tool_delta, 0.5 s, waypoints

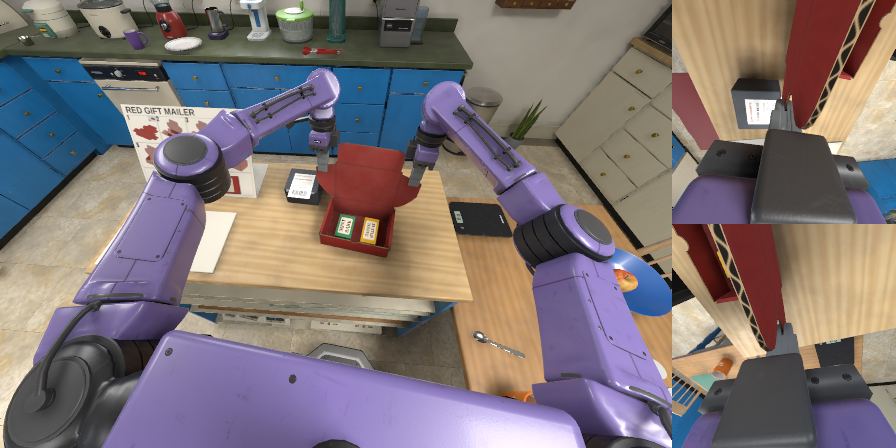R 225 465 464, -2 99 -11, 23 11 97, 2. L -39 468 529, -3 99 -11, -23 -12 -97, 2. Base. Head 10 56. Camera 655, 0 83 56, 100 0 0

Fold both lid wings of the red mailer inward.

R504479504493502545498 L504521504507501456498 B500500500
